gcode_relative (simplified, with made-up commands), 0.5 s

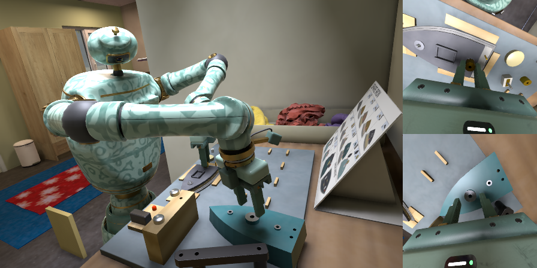R 681 -240 905, 8 15 -99, 87 -50 0, 44. L 439 9 865, 1 -1 -100, -12 99 -1, 21. Base. Camera 824 -659 1226, -48 82 -31, 88 46 -13

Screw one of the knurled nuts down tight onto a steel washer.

T2 G91 G1 X0.0 Y-0.5 Z-0.2 A0.4 B0.1 C-63.6 S10.7
